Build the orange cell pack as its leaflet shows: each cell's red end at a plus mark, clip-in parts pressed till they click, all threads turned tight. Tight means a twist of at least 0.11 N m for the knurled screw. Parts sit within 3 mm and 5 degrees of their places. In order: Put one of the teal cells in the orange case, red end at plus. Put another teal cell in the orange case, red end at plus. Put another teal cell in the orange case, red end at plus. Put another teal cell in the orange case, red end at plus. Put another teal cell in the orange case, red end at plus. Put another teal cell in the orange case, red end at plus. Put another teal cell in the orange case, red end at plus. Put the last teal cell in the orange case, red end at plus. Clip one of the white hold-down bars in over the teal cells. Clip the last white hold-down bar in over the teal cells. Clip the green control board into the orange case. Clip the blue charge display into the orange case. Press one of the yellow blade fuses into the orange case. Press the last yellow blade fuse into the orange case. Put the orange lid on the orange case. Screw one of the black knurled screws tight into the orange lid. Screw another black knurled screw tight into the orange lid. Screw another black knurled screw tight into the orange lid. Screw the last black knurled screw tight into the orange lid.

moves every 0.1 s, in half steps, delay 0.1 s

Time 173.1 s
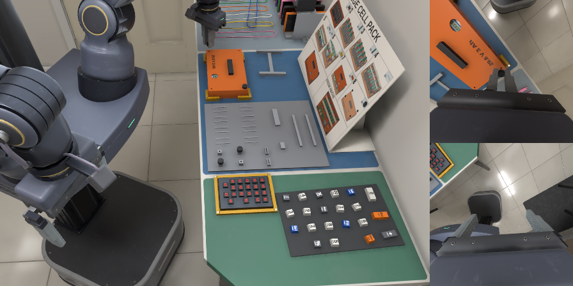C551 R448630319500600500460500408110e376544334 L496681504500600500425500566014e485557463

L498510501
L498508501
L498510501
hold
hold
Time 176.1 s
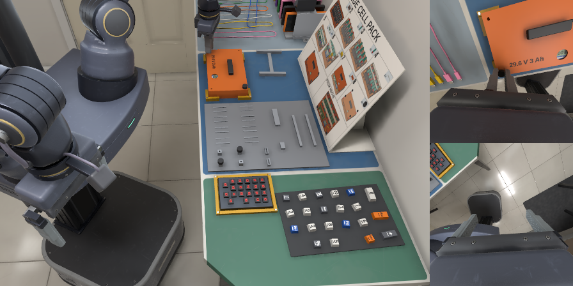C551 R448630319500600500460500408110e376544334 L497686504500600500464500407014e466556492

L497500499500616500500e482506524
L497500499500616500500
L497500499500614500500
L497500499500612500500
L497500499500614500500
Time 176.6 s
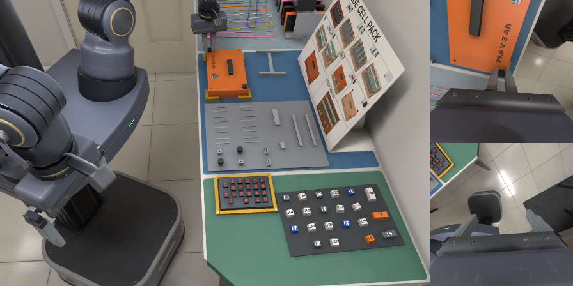C551 R448630319500600500460500408110e376544334 L497686504500600500401500488014e462558497

L497500499500616500500
L498500501500616500500
L498500501500614500500
L498500501500614500500
L497500499500608500500
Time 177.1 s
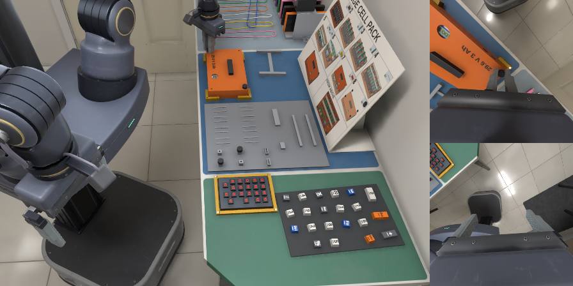C551 R448630319500600500460500408110e376544334 L497686504500600500443500582014e458559502

L499500498500566500500
L499500498500526500500
hold
hold
L499500498500500500510
L499500498500500500508
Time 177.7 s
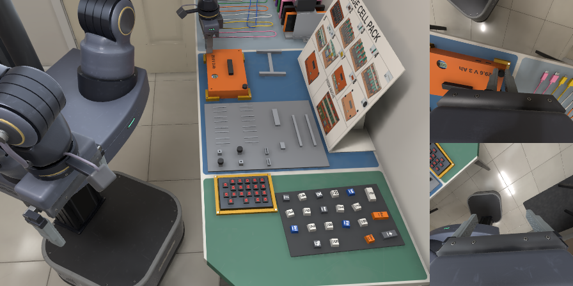C551 R448630319500600500460500408110e376544334 L497686504500600500480500598014e456561504

hold
hold
L498498501500490500500
L498498501500450500500
L498498501500410500500
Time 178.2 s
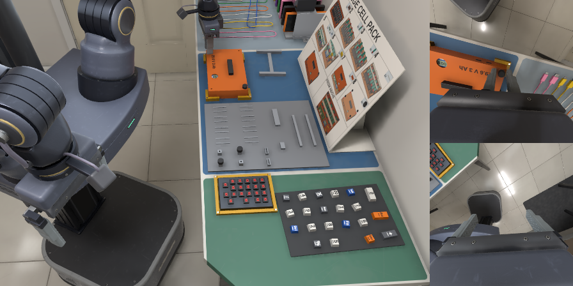C551 R448630319500600500460500408110e376544334 L497687504500600500473500596022e456561504

L499498498500390500500
L500498500500386500500
L500498500500386500500
L500498500500386500500e510496486
L499498498500386500500
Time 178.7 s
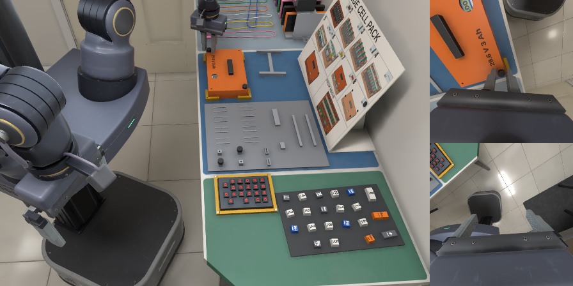C551 R448630319500600500460500408110e376544334 L497686504500600500403500526022e460558500

L497500499500386500500
L497498499500386500500
L498498501500384500500
L500498500500386500500
L500500500500386500500
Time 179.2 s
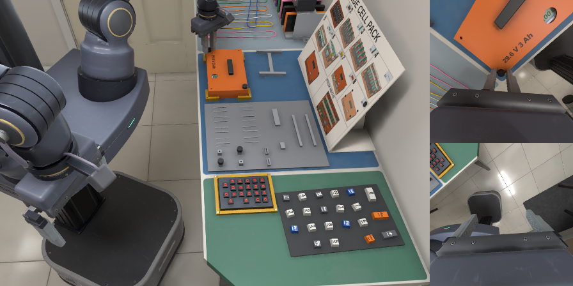C551 R448630319500600500460500408110e376544334 L497686504500600500432500427022e464557495

L498500501500386500500
L497498499500386500500
L499498498498388501500
L499498498498386501500
L498500501500384500500
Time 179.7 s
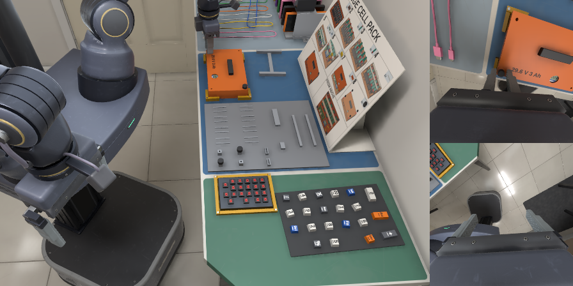C551 R448630319500600500460500408110e376544334 L497686504500600500532500405022e468556490

L498498501500388500500
L497498499500386500500
L497498499500384500500
L497500499500384500500e515500483
L497500499500386500500
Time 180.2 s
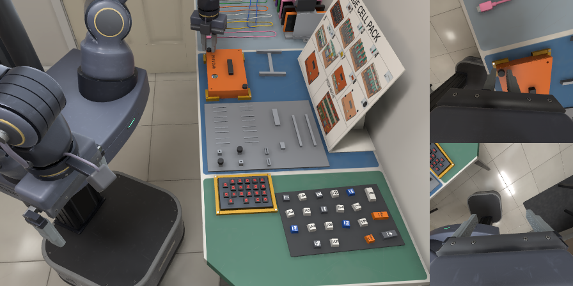C551 R448630319500600500460500408110e376544334 L497686504500600500599500484022e472556485

L498498501500386500500
L499498498500386500500
L499498498500386500500
L497500499500386500500
L498500501500386500500
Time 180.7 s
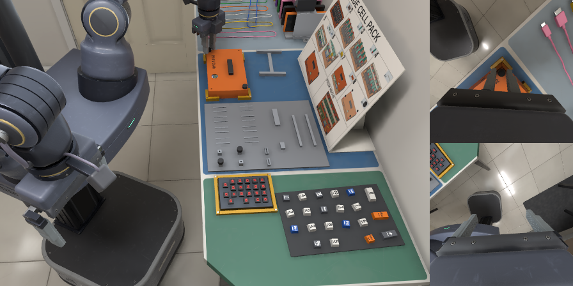C551 R448630319500600500460500408110e376544334 L497686504500600500561500579022e478556478

L498498501500384500500
L500498500500386500500
L499500498500388500500e523508473
L497500499500386500500
L497498502500394500500
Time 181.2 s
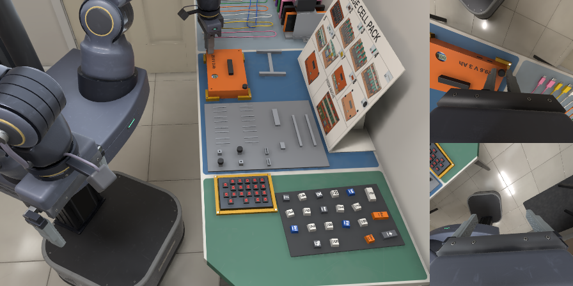C551 R448630319500600500460500408110e376544334 L497686504500600499459500591022e484558470

L498498501500432500500
hold
hold
hold
hold
L497498499502500499478
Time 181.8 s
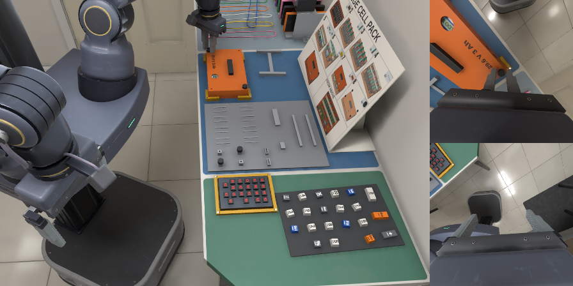C551 R448630319500600500460500408110e376544334 L497686504500600500426500567022e488560466

hold
L498498501500500500500
L498500501500508500500
L498500501500548500500
L498500501500592500500
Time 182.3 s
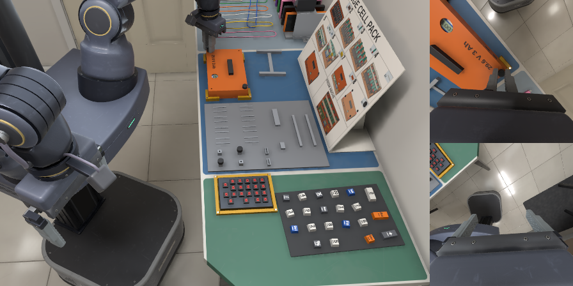C551 R448630319500600500460500408110e376544334 L497686504500600500431500572014e488560466

L498500501500612500500
L498500501500614500500
L498500501500614500500
L497500499500616500500
L497500499500614500500
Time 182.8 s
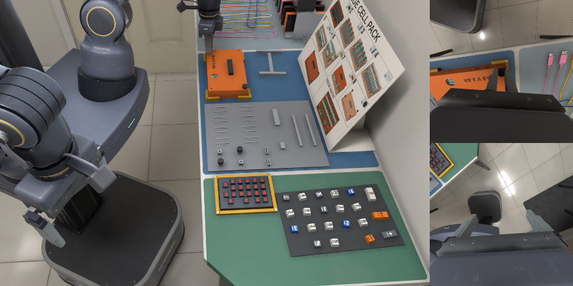C551 R448630319500600500460500408110e376544334 L497686504500600500527500596014e481557474

L497500499500616500500
L497500499500614500500
L497500499500614500500
L497500499500616500500
L497500499500616500500
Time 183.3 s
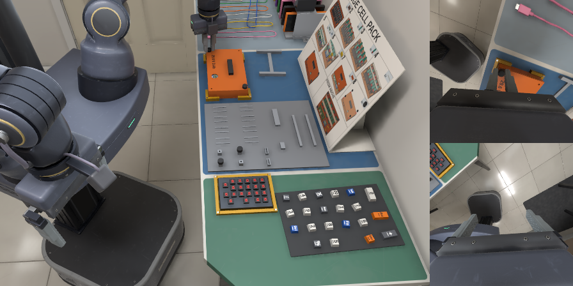C551 R448630319500600500460500408110e376544334 L497686504500600500598500519014e475556481

L497500499500614500500
L497500499500614500500
L497500499500614500500
L497500499500616500500
L497500499500614500500
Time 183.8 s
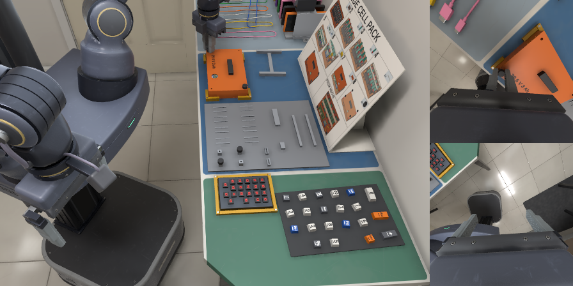C551 R448630319500600500460500408110e376544334 L497686504500600500563500423014e470556487

L497500499501616502500
L497500499501616502500
L497500499500616500500
L497500499500616500500
L498500501500616500500
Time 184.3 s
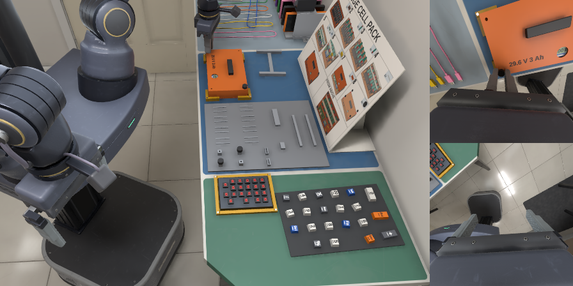C551 R448630319500600500460500408110e376544334 L497686504500600500461500408014e466556492

L498500501500614500500e482506524
L498500501500616500500
L498500501500614500500
L498500501500616500500
L498500501500614500500
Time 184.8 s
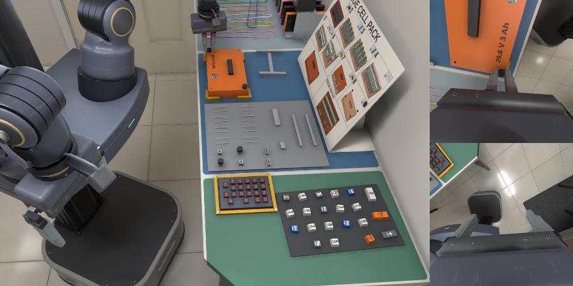C551 R448630319500600500460500408110e376544334 L497686504500600500400500492014e462558498

L498500501500616500500
L498500501500616500500
L498500501500614500500
L498500501500618500500
L497500499500608500500e481512522
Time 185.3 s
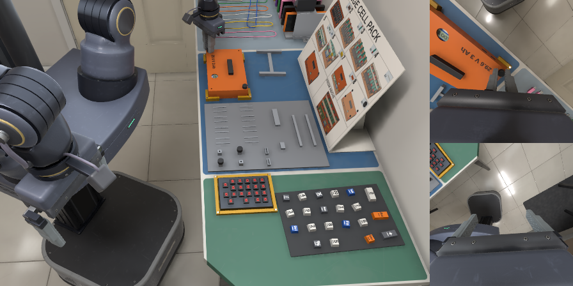C551 R448630319500600500460500408110e376544334 L497686504500600500447500585014e458560502

L500500500500566500500
L500500500500524500500
hold
hold
L497500499500500500510
L497500499500500500508
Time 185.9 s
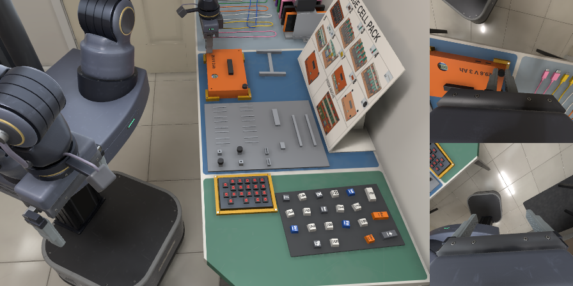C551 R448630319500600500460500408110e376544334 L497686505500600500485500599014e455561506

hold
hold
L499498498502474499500
L500498500502428499500
L500498500500396500500
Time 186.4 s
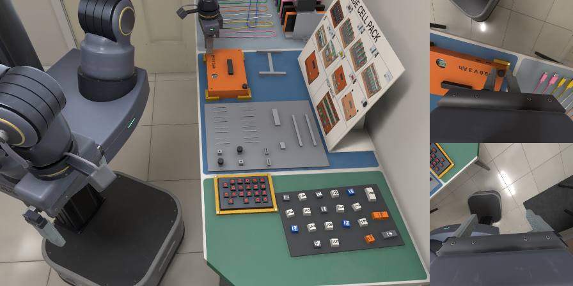C551 R448630319500600500460500408110e376544334 L496686504500600500471500596022e456561505

L500498500500386500500
L497498499500386500500
L497498499500386500500
L497500499500386500500
L500500500502386499500e511496488
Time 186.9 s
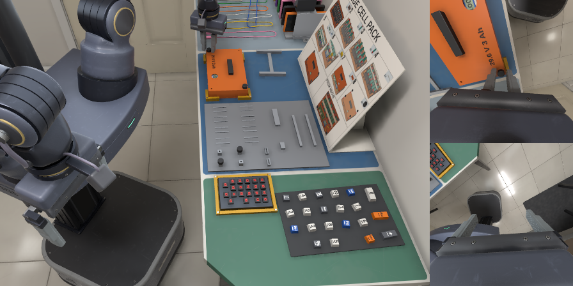C551 R448630319500600500460500408110e376544334 L496686504500600500402500520022e460559500

L500498500500388500500
L498498501500384500500
L498498501500386500500
L499498498500386500500
L499498498500386500500
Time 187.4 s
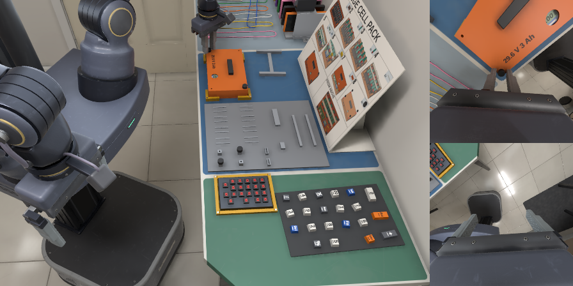C551 R448630319500600500460500408110e376544334 L497686505500600500435500424022e463557496

L497500499500384500500
L497500499500386500500
L499498498500384500500
L500498500500386500500
L498500501500388500500
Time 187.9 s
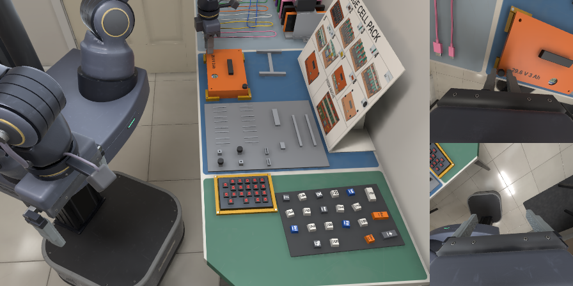C551 R448630319500600500460500408110e376544334 L497686504500600500536500407022e467556491

L497500499500386500500
L497498499500386500500
L497498499500386500500
L500498500500386500500
L500500500500388500500
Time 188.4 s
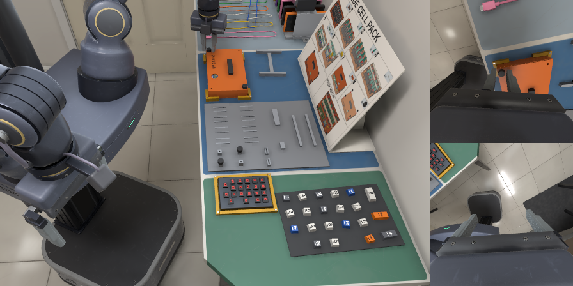C551 R448630319500600500460500408110e376544334 L497686504500600500597500477022e472556485

L497500499502384499500
L497498499502388499500e514500481
L497498499500386500500
L498500501500388500500
L500500500500386500500
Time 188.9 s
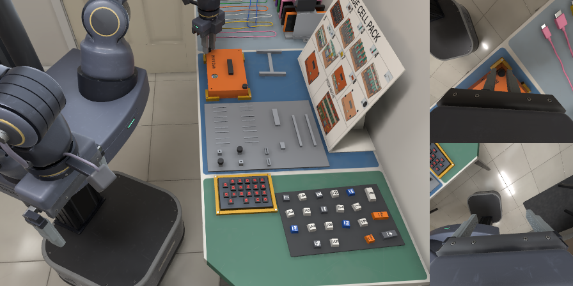C551 R448630319500600500460500408110e376544334 L496686504500600500558500581022e477556480

L500498500500386500500
L497498499502386499500
L497500499502388499500
L497500499500386500500
L498498501499414498500
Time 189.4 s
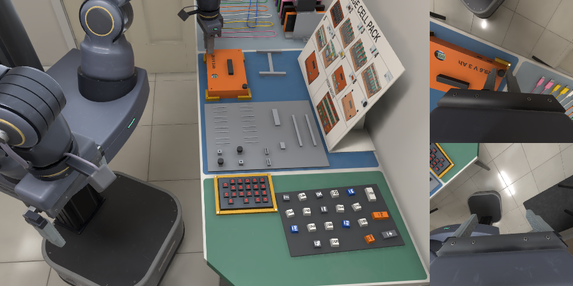C551 R448630319500600500460500408110e376544334 L497687504500600500457500590022e484558471

L498498501502456499500
L497498499500490500500
hold
hold
L498500501500500500478
hold
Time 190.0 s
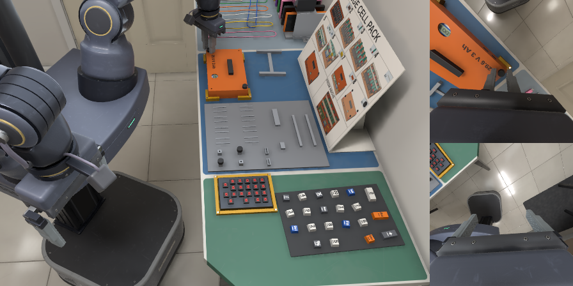C551 R448630319500600500460500408110e376544334 L497686504500600500432500574022e487559468

hold
L497498499500508500500
L497498499500548500500
L497498499500590500500e473488532
L497498499500608500500
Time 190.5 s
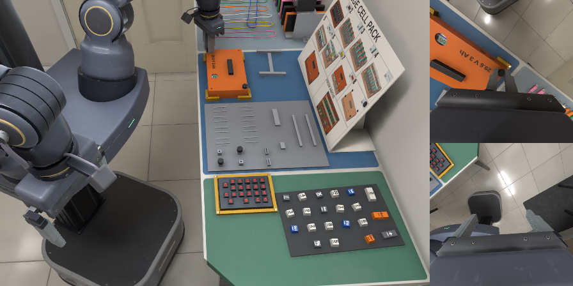C551 R448630319500600500460500408110e376544334 L497687504500600500452500587014e486559469

L497500499500612500500
L497498499500610500500
L498498501500612500500
L498498501500614500500
L498498501500612500500
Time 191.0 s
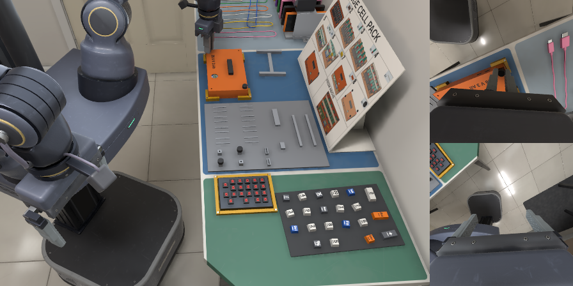C551 R448630319500600500460500408110e376544334 L497687504500600500552500585014e479556477

L498498501500612500500
L498498501500612500500
L498498501500612500500
L498498501500612500500
L498498501500612500500
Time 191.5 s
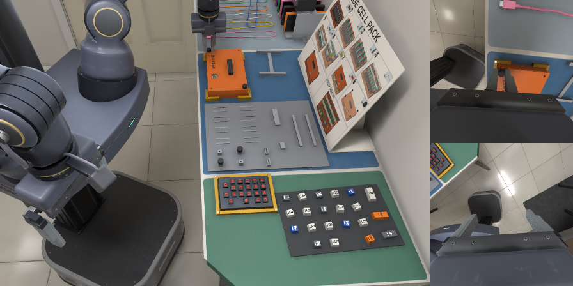C551 R448630319500600500460500408110e376544334 L497687504500600500600500496014e473556484

L500498500500610500500
L500498500500612500500
L500498500500614500500
L498498501500612500500
L498498501500612500500
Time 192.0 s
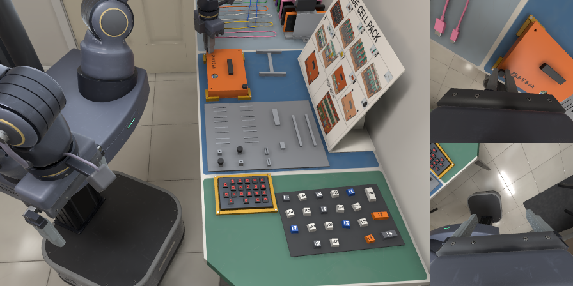C551 R448630319500600500460500408110e376544334 L497687504500600500546500411014e469556489

L497498499501612502500
L499498498501610502500
L499498498500614500500
L499498498500612500500e481506522
L497498499500612500500
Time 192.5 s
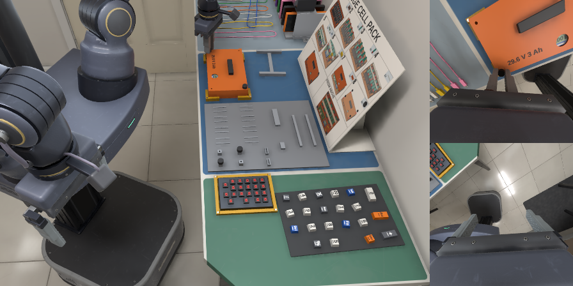C551 R448630319500600500460500408110e376544334 L497687505500600500444500417014e465557494

L497498499500610500500
L497500499500612500500
L497500499500612500500
L497500499500612500500
L497500499498614501500
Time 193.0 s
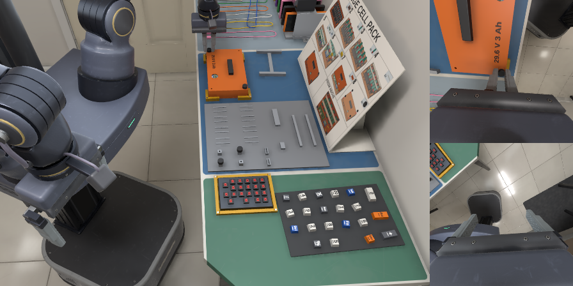C551 R448630319500600500460500408110e376544334 L497687505500600501400500506015e461558499

L497500499498612501500
L497500499500606500500
L497500499500566500500
L497500499500526500500
hold
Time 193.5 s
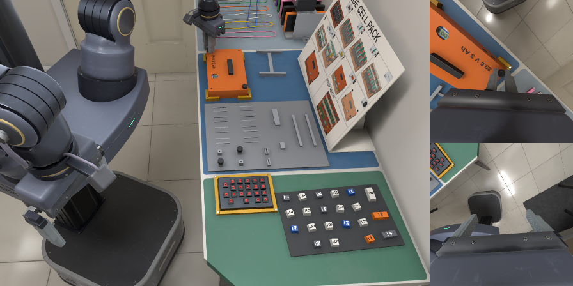C551 R448630319500600500460500408110e376544334 L497687504500600500437500577014e457560503

hold
L497500499500528500500
L497500499500552500500
L498498501500540500500
hold
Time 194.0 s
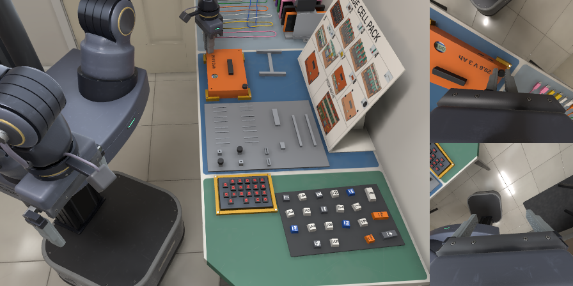C551 R448630319500600500460500408110e376544334 L497687504500600500453500588014e457561504

hold
hold
L497498499500502500510
hold
hold
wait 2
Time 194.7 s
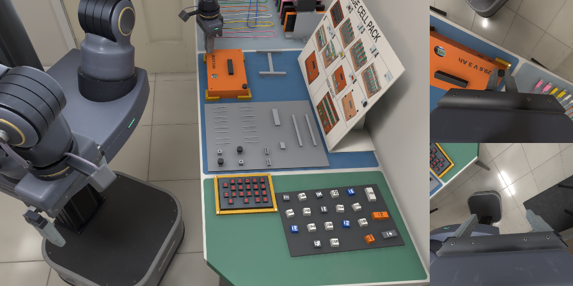C551 R448630319500600500460500408110e376544334 L497687505500600500460500591021e456561504

L500500500
L500492500
L499476498
L499468477500482500500
L503474436500450500500
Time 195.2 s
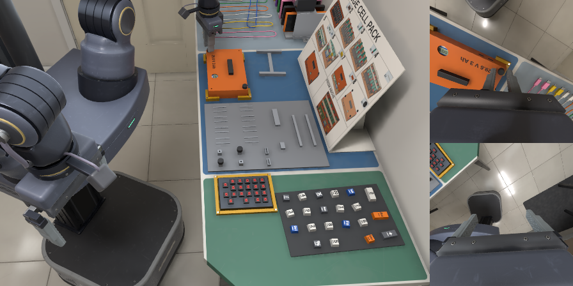C551 R448630319500600500460500408110e376544334 L497683504500600500458500591024e455559503

L507484409502428499500
L506494400500422500500
L506498396500420500500
L505498399500422500500e533500478
L506498396500420500500
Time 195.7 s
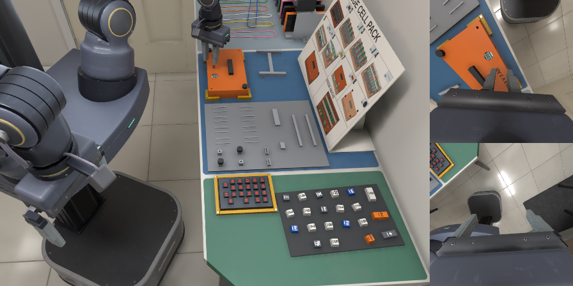C551 R448630319500600500460500408110e376544334 L499681479500600501411500546024e461555493

L505500401500420500500
L505500399500420500500
L507500397499420498500
L506500393497418499500
L505498391498414501500
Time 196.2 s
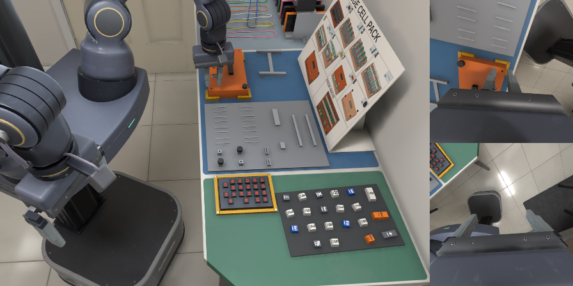C551 R448630319500600500460500408110e376544334 L501681451500600501403500474024e473556485

L507498383500408500500
L508500377500406500500
L507500376500404500500e545514416
L507498376499404498500
L508498373499400498500
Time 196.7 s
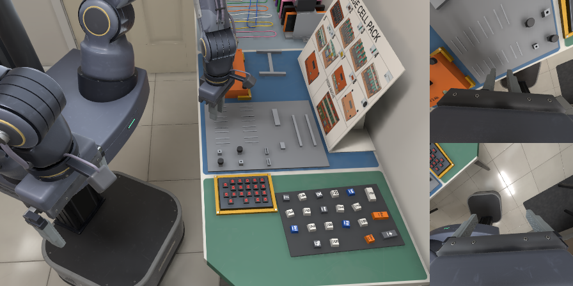C551 R448630319500600500460500408110e376544334 L503681419500600501458501409024e486559465

L507498376497402499500
L506504389497410499500
L506514410500424500500
L503520443500448500500
L500520478497478499500
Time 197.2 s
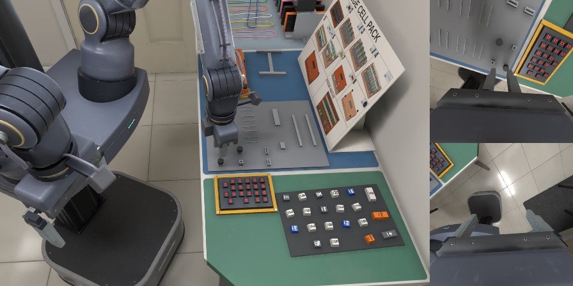C551 R448630319500600500460500408110e375545334 L505683389499600501536501407024e490563438

L499514498
hold
hold
hold
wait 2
L501510502
